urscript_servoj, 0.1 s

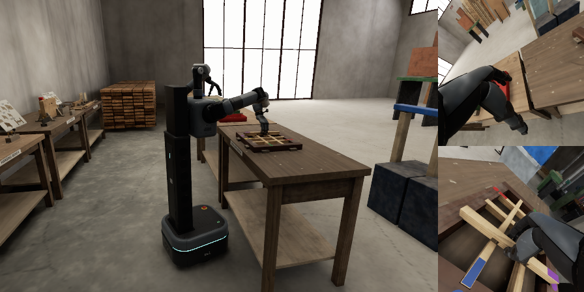R joints 106 35 -107 69 -79 104 -30, 559 -108 58, 0 -2 -100, -22 -97 2, 13, tips 16 31 123, 25 60 125, 6 60 124, -14 59 121. L joints -6 85 50 121 92 -98 26, 427 431 303, 0 0 -100, -100 0 0, 96, tips 17 13 122, 29 -106 123, 6 -107 125, -18 -107 121. Torso joints 564. Base. Camera -716 -1587 542, 48 82 -30, 86 -51 0
servoj([1.8440, 0.6063, -1.8728, 1.2101, -1.3785, 1.8191, -0.5294]) # right
rq_move(221) # right
set_thumb([0.016, 0.031, 0.123]) # right
set_index([0.025, 0.060, 0.125]) # right
set_middle([0.006, 0.060, 0.124]) # right
set_ring([-0.014, 0.059, 0.121]) # right
servoj([-0.1035, 1.4783, 0.8800, 2.1135, 1.5990, -1.7109, 0.4553]) # left
rq_move(0) # left
set_thumb([0.017, 0.013, 0.122]) # left
set_index([0.029, -0.106, 0.123]) # left
set_middle([0.006, -0.107, 0.125]) # left
set_ring([-0.018, -0.107, 0.121]) # left
set_torso([0.564])
set_base([0.000, 0.000, 0.0000])

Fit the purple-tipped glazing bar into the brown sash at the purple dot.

servoj([1.8391, 0.5925, -1.8744, 1.1922, -1.3797, 1.8193, -0.5225]) # right
rq_move(255) # right
set_thumb([0.019, 0.049, 0.117]) # right
set_index([0.024, 0.049, 0.121]) # right
set_middle([0.006, 0.056, 0.123]) # right
set_ring([-0.014, 0.056, 0.120]) # right
servoj([-0.1032, 1.4811, 0.8764, 2.1117, 1.5991, -1.7081, 0.4555]) # left
set_base([0.000, 0.000, 0.0001])
